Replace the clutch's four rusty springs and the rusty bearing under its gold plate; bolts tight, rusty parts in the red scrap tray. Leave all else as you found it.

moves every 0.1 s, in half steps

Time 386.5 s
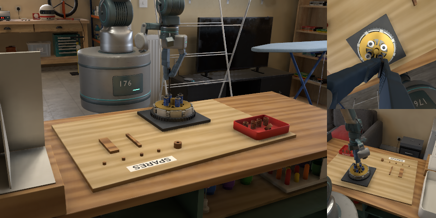C518 R504565534500600499403500525003e474423583

hold
hold
R498498500500500500500
hold
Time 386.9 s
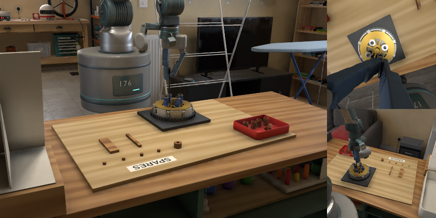C518 R504565534500600499402500521003e474423583

R500498502
hold
R498502502
R498508502
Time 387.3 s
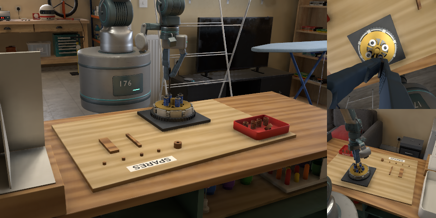C518 R504565534500600499402500521003e474423582

R498510502
hold
R498500502
hold
hold
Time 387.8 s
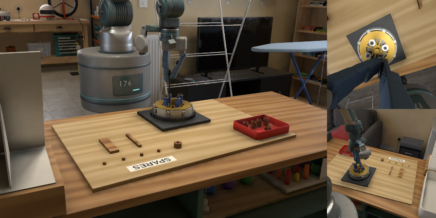C518 R504567534500600499402500521003e475424582

R496500503500526500500
R495500503500556500500
R493500506500582500500
R492500508500598500500
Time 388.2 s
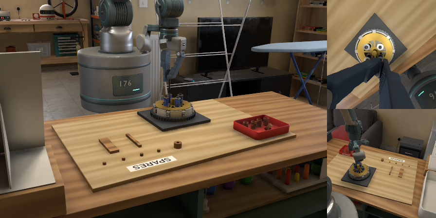C518 R503567535499600499422500562003e474424582

R494500509500606500500
R496500510501608499500
R499500509501610498500
R501500509501610498500
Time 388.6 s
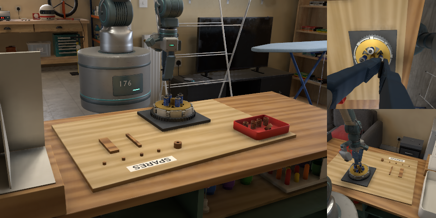C518 R502567537499600500491500600003e474423582

R502500509500608498500
R502500508500608498500
R504500507500608498500
R505500507499608498500
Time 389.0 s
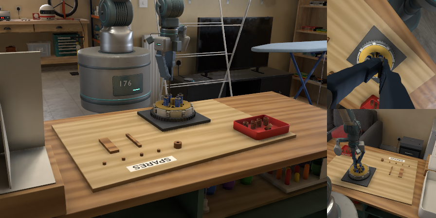C518 R503567538499600501566500575003e474423583

R506500505499610498500
R507500504499610499500
R509500501498610499500
R507500498499610497500
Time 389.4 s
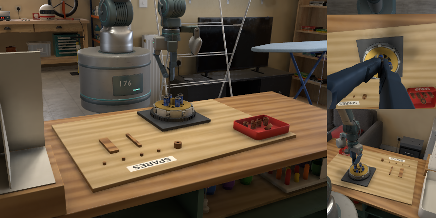C518 R505567539499600502600501503003e475423583

R506500497498608498500
R506500496498606498500
R505500495498608499500
R504500494497610499500
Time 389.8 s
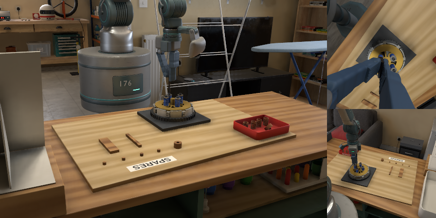C518 R506567538501600501571500430003e475424583

R502498493500610500500
R501498493500608500500
R498498492497606501500
R496498493498606501500
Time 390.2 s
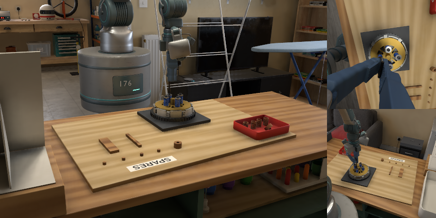C518 R507567536501600500498500400003e476424582

R495498494500608500500
R493498495500604500500
R495498497498586501500
R495498498498560501500
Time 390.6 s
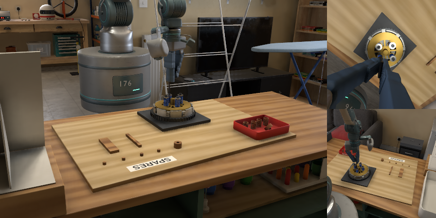C518 R506567535501600499435500424004e475424582

R497492500500524500500
R500486503500490500500
R501484504500448500500
R504488507500412500500
